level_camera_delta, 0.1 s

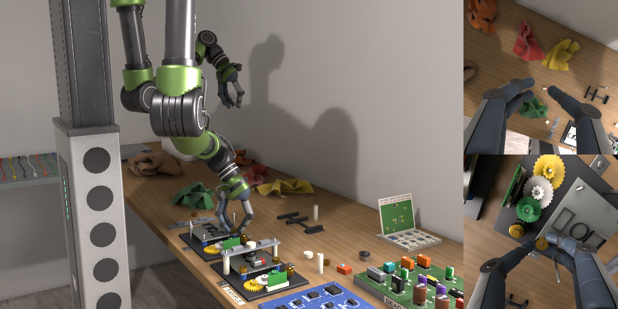R 0 488 1222, -1 100 0, -91 0 42, 16, tips 0 -18 145, 12 16 147, -12 14 147. L 5 190 1677, 22 96 17, 70 -3 -71, 20, tips 0 20 146, 12 -18 147, -12 -18 147. Base. Camera 1330, 0 22 98, 100 2 0

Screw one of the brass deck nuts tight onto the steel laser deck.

R499499500501432500501t500501500i500500499m500500500 L500500500500500500499t500500500i500500500m500500500 B500500500
